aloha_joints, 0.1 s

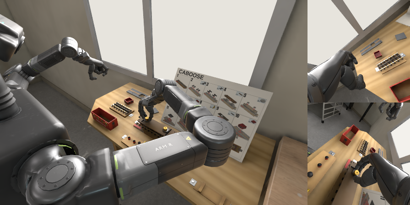R joints 92 31 -90 94 107 -57 -32, 464 -14 76, 0 -1 -100, 2 100 -1, 21, tips 14 28 124, 24 65 125, 6 65 126, -10 40 66, -22 39 59. L joints 78 73 -51 120 72 -86 43, 450 326 197, 0 0 -100, -100 0 0, 23, tips 17 -20 106, 17 -74 107, 6 -44 74, -10 -40 66, -21 -39 59. Torso joints 263. Base. Camera 26 -451 586, 62 55 -56, 65 -76 -3
[1.367, 1.269, -0.897, 2.092, 1.256, -1.503, 0.746, 0.24, 0.017, -0.020, 0.106, 0.017, -0.074, 0.107, 0.006, -0.044, 0.074, -0.010, -0.040, 0.066, -0.021, -0.039, 0.059, 1.600, 0.548, -1.576, 1.640, 1.862, -0.986, -0.563, 0.22, 0.014, 0.028, 0.124, 0.024, 0.065, 0.125, 0.006, 0.065, 0.126, -0.010, 0.040, 0.066, -0.022, 0.039, 0.059, 0.263, 0.000, 0.000, 0.000]

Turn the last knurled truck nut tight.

[1.364, 1.270, -0.899, 2.092, 1.255, -1.499, 0.746, 0.25, 0.016, -0.020, 0.107, 0.017, -0.074, 0.107, 0.006, -0.044, 0.074, -0.010, -0.040, 0.066, -0.021, -0.039, 0.059, 1.509, 0.417, -1.435, 1.394, 2.010, -1.332, -1.121, 0.22, 0.015, 0.028, 0.124, 0.024, 0.064, 0.125, 0.006, 0.065, 0.126, -0.010, 0.040, 0.066, -0.022, 0.039, 0.058, 0.264, 0.000, 0.000, 0.000]
